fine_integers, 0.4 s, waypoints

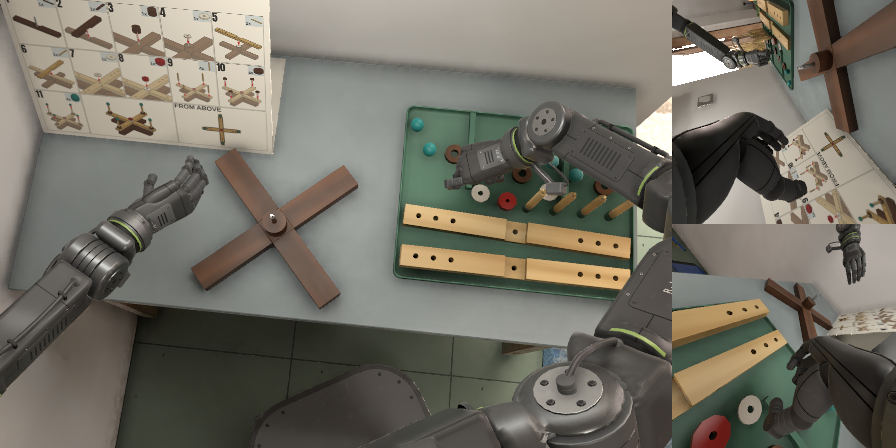R 407 -384 55, -1 0 -100, 25 97 0, 26, tips 13 13 90, 13 66 91, 5 37 63, -9 33 55, -18 33 50. L 577 63 175, 83 -21 -51, 26 97 2, 49, tips 13 -8 104, 18 -70 106, 3 -70 105, -10 -71 102, -23 -73 91. Base. Camera 186 -37 1130, 23 -10 -97, -40 -92 0
40734,-38354,5505,-3993,-31095,-65,2584,1320,1269,9028,1320,6565,9122,477,3660,6299,-859,3336,5525,-1833,3287,4992,57733,6272,17497,2846,20886,-1357,4944,1289,-830,10442,1762,-7034,10555,340,-7034,10507,-1044,-7108,10219,-2342,-7307,9139,0,0,0

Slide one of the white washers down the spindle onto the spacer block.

39757,-40730,4048,-2776,-31298,-37,2633,1313,1266,9020,1310,6550,9117,476,3659,6289,-864,3339,5506,-1812,3289,4989,57752,6263,17478,2833,20888,-1375,4939,1295,-802,10443,1760,-7051,10556,341,-7019,10504,-1045,-7093,10218,-2341,-7310,9137,4,-8,4
